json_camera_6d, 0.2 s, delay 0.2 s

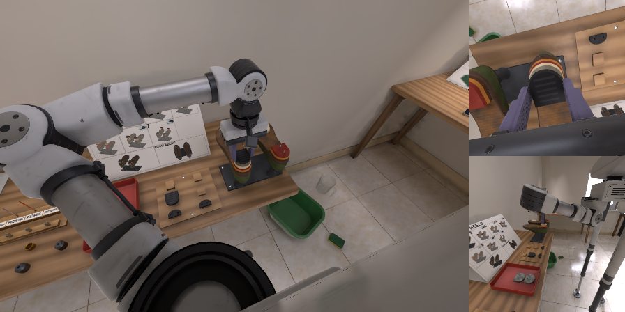R 24 -6 536, 0 65 76, -94 27 -23, 44. Base. Camera 608, 0 -65 -76
{"arm": {"position": [0.024, -0.006, 0.536], "rotation": [0.352, 0.714, -0.605, -0.936, 0.266, -0.230], "gripper": 0.044}, "base": [0.000, 0.000, 0.000]}

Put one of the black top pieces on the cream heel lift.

{"arm": {"position": [0.024, -0.001, 0.540], "rotation": [0.351, 0.714, -0.605, -0.936, 0.266, -0.230], "gripper": 0.033}, "base": [0.000, 0.000, 0.000]}
